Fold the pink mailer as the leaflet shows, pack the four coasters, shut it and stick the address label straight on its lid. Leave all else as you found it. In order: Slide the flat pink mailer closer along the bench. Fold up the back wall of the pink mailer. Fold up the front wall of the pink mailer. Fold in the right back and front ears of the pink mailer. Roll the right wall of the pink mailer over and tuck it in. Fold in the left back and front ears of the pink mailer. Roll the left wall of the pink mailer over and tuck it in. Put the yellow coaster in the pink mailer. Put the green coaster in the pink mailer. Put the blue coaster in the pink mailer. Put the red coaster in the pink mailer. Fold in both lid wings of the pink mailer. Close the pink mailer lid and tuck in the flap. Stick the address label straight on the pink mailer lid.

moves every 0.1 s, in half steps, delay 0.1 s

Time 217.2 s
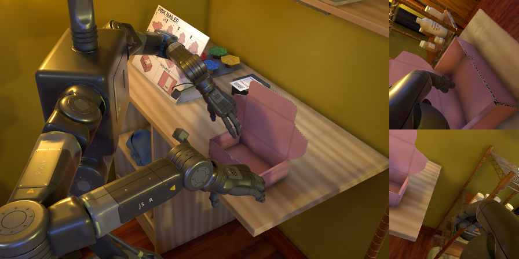C536 R531668419509597524592483535080t515499624i521594626m504595626r487595622l472596607e442630354 L535697531530594517439505579096t515512623i524396625m506394626r490460566l479461560e479663615

L511500521500488500500 B487508474
L510500519500488500500 B487509474
L511498521500488500500 B487509474
L511498521500488500500 B487509474
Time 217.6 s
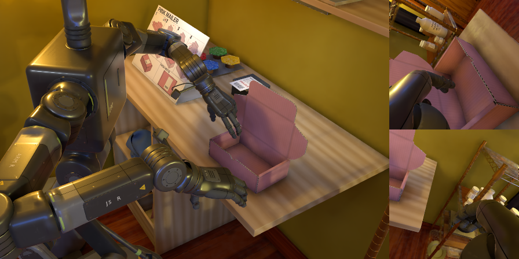C536 R521668416511597524594483528080t515499624i521594626m504595626r487595622l472596607e427630357 L535698531530594517439505579096t515512623i524396625m506394626r490460566l479461560e482662616

L514498520500490500500 B487508474
L512500519500490500500 B488508475
L512500519500490500500 B488508475
L512500519500488500500 B488509475
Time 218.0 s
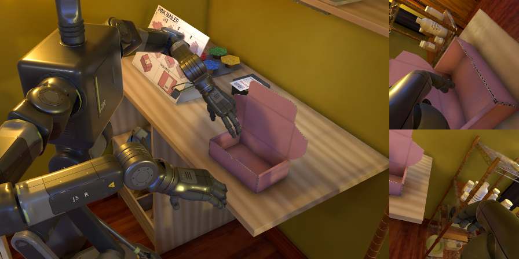C536 R510668414513597523596483521080t515499624i521594626m504595626r487595622l472596607e412630362 L535697531530594517439505579096t515512623i524396625m506394626r490460566l479461560e485662617

L512500519500488500500 B488508475
L510498519500490500500 B488508476
L511498518500490500500 B489507477
L511498515500490500500 B489507478
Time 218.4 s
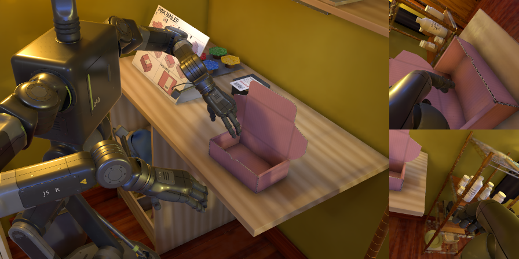C536 R499668413514597522597483514080t515499624i521594626m504595626r487595622l472596607e398630368 L535698531529594517439505579096t515512623i524396625m506394626r490460566l479461560e488661619

L511500515500490500500 B490507478
L511500515500492500500 B490507479
L509500516500492500500 B491507480
L509500514500492500500 B491506482
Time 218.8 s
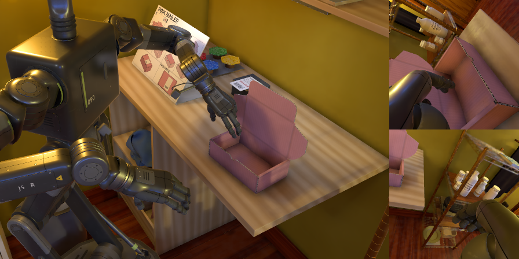C536 R490668412515597521598483508080t515499624i521594626m504595626r487595622l472596607e387630374 L535698531530594517439505579096t515512623i524396625m506394626r490460566l479461560e491660619

L508500512500492500500 B492505484
L508498512500492500500 B492505485
L508498509501494499500 B493505486
L508498509501494499500 B494504487
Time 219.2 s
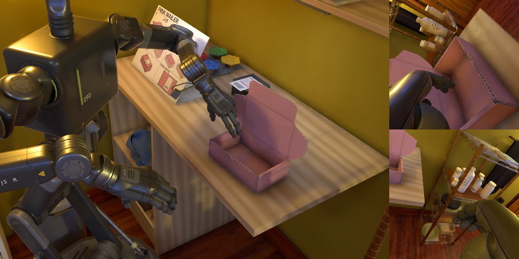C536 R483668413516597520598483503080t515499624i521594626m504595626r487595622l472596607e378630379 L535698531529594517439505579096t515512623i524396625m506394626r490460566l479461560e493660620

L506500508500496500500 B495503489
L505500507500496500500 B495503491
L504500504 B496502493
L504498504500498500500 B497502494
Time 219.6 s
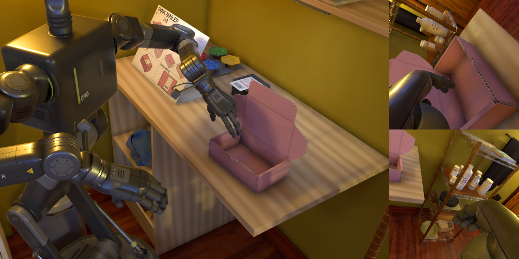C536 R479668413517597520598483501080t515499624i521594626m504595626r487595622l472596607e372630383 L535698531530594517439505579096t515512623i524396625m506394626r490460566l479461560e495659620

L503498503500498500500 B498501495
hold
L501500501
hold
